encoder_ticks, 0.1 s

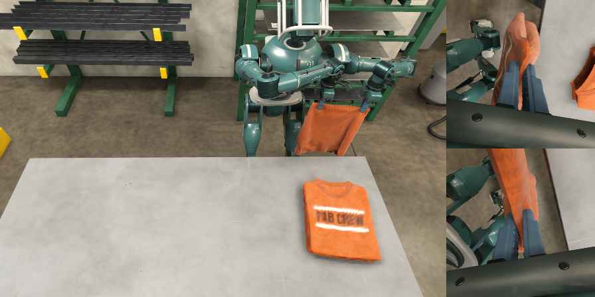R joints 109 -7 -81 103 108 -93 31, 252 109 1064, 4 -1 -100, 99 -16 5, 8. L joints 95 81 -64 136 112 -108 -41, 284 300 1070, 4 -2 -100, 99 -16 5, 6. Torso joints 377. Base. Camera 1197 -427 1974, -62 6 -79, 7 100 3
3294,1972,1124,3224,3280,988,2402,8,3125,2971,1318,3590,3317,817,1582,6,377,0,0,2048

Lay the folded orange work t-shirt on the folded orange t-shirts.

3293,1976,1121,3223,3273,988,2396,5,3122,2967,1317,3588,3307,822,1582,5,377,0,0,2048
